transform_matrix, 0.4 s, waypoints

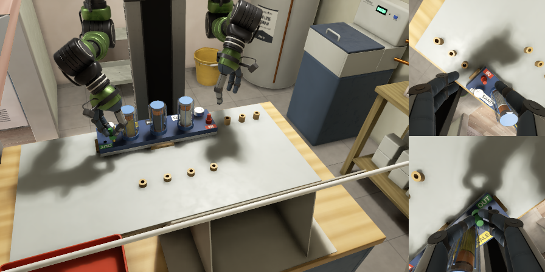R 484 -221 100, 0 0 -100, -55 -84 0, 5, tips 0 -11 145, 12 11 147, -12 11 147. L 450 141 165, 0 0 -100, 69 -73 0, 64, tips 0 41 146, 12 -39 147, -12 -40 147. Base. Camera 1239 -172 722, -72 23 -66, 26 96 5
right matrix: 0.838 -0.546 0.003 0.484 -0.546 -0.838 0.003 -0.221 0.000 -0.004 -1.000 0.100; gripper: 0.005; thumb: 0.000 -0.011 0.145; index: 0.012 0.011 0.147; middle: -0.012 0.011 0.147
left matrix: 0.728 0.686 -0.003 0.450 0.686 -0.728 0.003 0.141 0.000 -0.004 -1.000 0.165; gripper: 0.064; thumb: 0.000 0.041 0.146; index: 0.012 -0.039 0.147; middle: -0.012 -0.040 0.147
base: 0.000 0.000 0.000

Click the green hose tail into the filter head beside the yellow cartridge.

right matrix: 0.813 -0.582 -0.005 0.464 -0.582 -0.813 0.001 -0.241 -0.004 0.002 -1.000 0.102; gripper: 0.001; thumb: 0.000 -0.006 0.143; index: 0.012 0.004 0.145; middle: -0.012 0.006 0.145
left index: 0.012 -0.040 0.147
